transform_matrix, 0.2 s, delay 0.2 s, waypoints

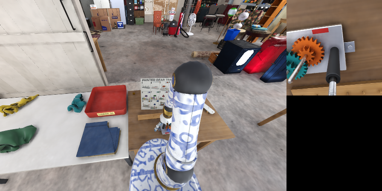R 337 -60 74, 0 -3 -100, 62 79 -2, 142, tips 0 -82 147, 70 41 147, -71 41 147. Base. Camera 19 142 779, 68 -8 -73, -11 -99 0
matrix: -0.788 0.616 0.004 0.337 0.615 0.788 -0.026 -0.060 -0.019 -0.018 -1.000 0.074; gripper: 0.142; thumb: 0.000 -0.082 0.147; index: 0.070 0.041 0.147; middle: -0.071 0.041 0.147
base: 0.000 0.000 0.000

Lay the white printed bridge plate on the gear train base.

matrix: -0.788 0.616 0.004 0.337 0.615 0.788 -0.026 -0.060 -0.019 -0.018 -1.000 0.076; gripper: 0.125; thumb: 0.000 -0.068 0.147; index: 0.061 0.035 0.147; middle: -0.061 0.035 0.147
